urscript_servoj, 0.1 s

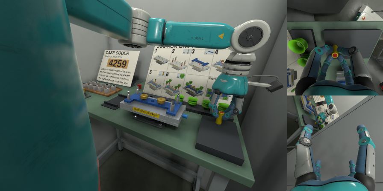R joints 19 35 20 121 101 -78 48, 420 -252 300, 39 91 -17, 91 -36 20, 126, tips 0 -73 123, 72 0 123, 0 72 123, -72 0 123. L joints 67 48 -67 91 -100 86 -52, 492 220 58, -1 0 -100, -29 -96 0, 18, tips 0 15 123, 16 0 123, 0 -16 123, -16 0 123. Torso joints 506. Base. Head 59 23. Camera 124 79 255, 47 79 -40, 86 -52 0
servoj([0.3239, 0.6189, 0.3504, 2.1087, 1.7643, -1.3581, 0.8368]) # right
rq_move(0) # right
set_thumb([0.000, -0.073, 0.123]) # right
set_index([0.072, 0.000, 0.123]) # right
set_middle([0.000, 0.072, 0.123]) # right
set_ring([-0.072, 0.000, 0.123]) # right
servoj([1.1727, 0.8339, -1.1744, 1.5833, -1.7441, 1.5058, -0.9033]) # left
rq_move(219) # left
set_thumb([0.000, 0.015, 0.123]) # left
set_index([0.016, 0.000, 0.123]) # left
set_middle([0.000, -0.016, 0.123]) # left
set_ring([-0.016, 0.000, 0.123]) # left
set_torso([0.506])
set_base([0.000, 0.000, 0.0000])
set_head([1.0295, 0.4091])

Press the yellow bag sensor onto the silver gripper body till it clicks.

rq_move(255) # left
set_thumb([0.000, 0.010, 0.123]) # left
set_index([0.011, 0.000, 0.123]) # left
set_middle([0.000, -0.011, 0.123]) # left
set_ring([-0.011, 0.000, 0.123]) # left
set_base([0.000, 0.000, 0.0003])
